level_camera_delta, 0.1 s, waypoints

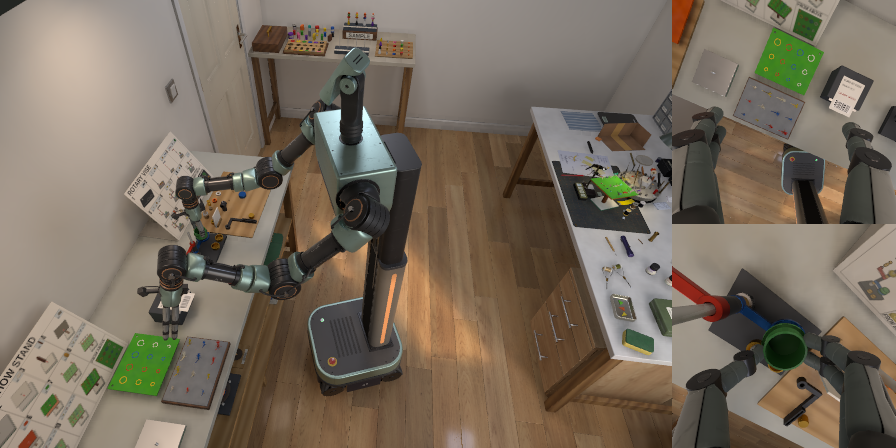R -568 1284 1097, -2 100 -3, -54 1 84, 40, tips 0 -29 145, 12 29 147, -12 28 146. L -483 1061 588, -29 96 -7, -24 0 97, 126, tips 0 75 145, 12 -74 147, -12 -74 147. Base. Camera 1384, 0 75 66, 100 0 0

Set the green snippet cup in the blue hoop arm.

R501500502501500500486t500512496i500490497m500491498 L500500500501500498500 B499499500
